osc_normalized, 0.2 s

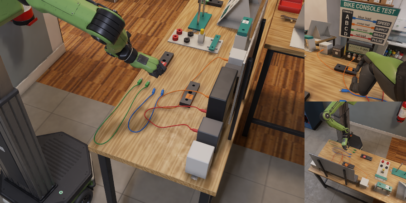R 330 -528 141, 42 -12 -90, 6 -98 17, 8, tips 18 31 106, 18 64 108, 6 44 74, -10 40 66. Base. Camera -597 -1067 1042, 60 37 -71, 52 -86 0

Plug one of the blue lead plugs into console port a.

[-0.010, 0.123, -0.067, 0.076, 0.094, 0.146, 0.82, 0.000, 0.000, 0.000, 0.000, 0.000, 0.000, 0.000, 0.000, 0.000, 0.000, 0.000, 0.000, 0.000, 0.000, 0.000]
